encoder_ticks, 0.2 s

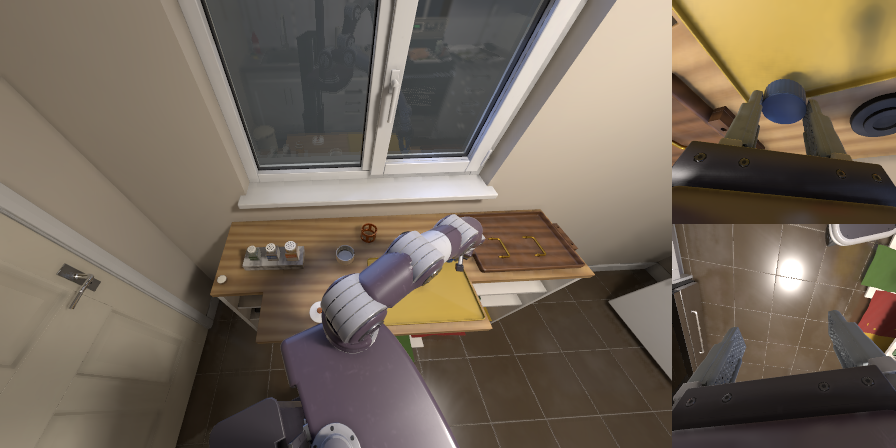R joints 60 20 33 100 0 27 -60, 239 -499 1082, 0 0 -100, 0 100 0, 94. L joints 11 78 16 43 -15 30 40, 622 328 914, 21 17 -96, -63 78 0, 47. Torso joints 892. Base. Head 67 52. Camera -26 68 1761, 25 57 -78, 92 -40 0
2734,2278,2423,3182,2048,2358,1362,94,2175,2932,2229,2540,1878,2386,2502,47,892,0,0,2048,2805,2636

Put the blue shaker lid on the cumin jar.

2734,2277,2423,3183,2048,2358,1362,94,2202,2771,2344,2670,1789,2325,2675,39,891,0,0,2048,2804,2635
